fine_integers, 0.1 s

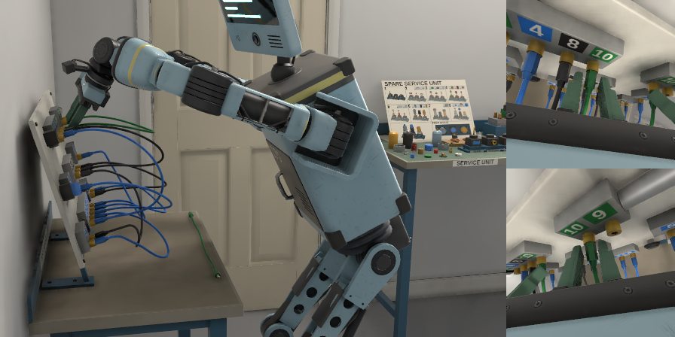R 676 -91 374, 52 33 -79, -13 -88 -45, 23. L 671 40 378, 51 -17 -84, 6 -97 23, 23. Base. Camera 611 1815 674, -22 -95 -23, -97 22 1
67604,-9055,37387,-26126,3469,-6945,2254,67147,3984,37801,28247,1698,7670,2339,0,0,0

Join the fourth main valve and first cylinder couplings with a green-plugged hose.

67528,-8998,37360,-26107,3475,-6975,2809,67115,4015,37749,28249,1706,7672,2839,-22,2,0
